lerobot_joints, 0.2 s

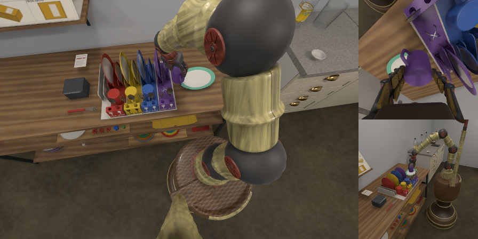R joints 0 -6 35 103 -30 36 -110, 556 -83 192, 24 -30 -92, 74 67 -2, 73. Torso joints 130. Base. Camera 27 165 838, 36 -18 -92, -44 -90 0
{"j1.pos": 0.1, "j2.pos": -6.0, "j3.pos": 35.5, "j4.pos": 103.0, "j5.pos": -30.1, "j6.pos": 36.5, "j7.pos": -109.7, "grip.pos": 56, "t1.pos": 129.7, "forward.pos": 0.0, "left.pos": 0.0, "turn_left.pos": 0.0}

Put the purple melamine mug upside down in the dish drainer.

{"j1.pos": -7.3, "j2.pos": -6.1, "j3.pos": 37.5, "j4.pos": 102.6, "j5.pos": -33.2, "j6.pos": 38.1, "j7.pos": -97.2, "grip.pos": 49, "t1.pos": 129.6, "forward.pos": 0.0, "left.pos": -0.1, "turn_left.pos": 0.0}
